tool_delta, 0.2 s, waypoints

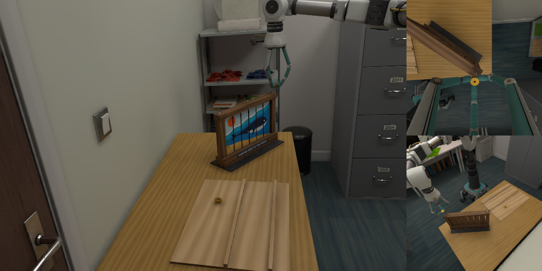R 255 349 1305, 0 100 0, 68 1 73, 16, tips 0 -13 198, 13 7 199, -12 7 199. Base. Camera 595, -3 38 92, 100 8 0

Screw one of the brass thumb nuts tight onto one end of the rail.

R501505506499500501485t500510496i483490493m516492494 B500500500
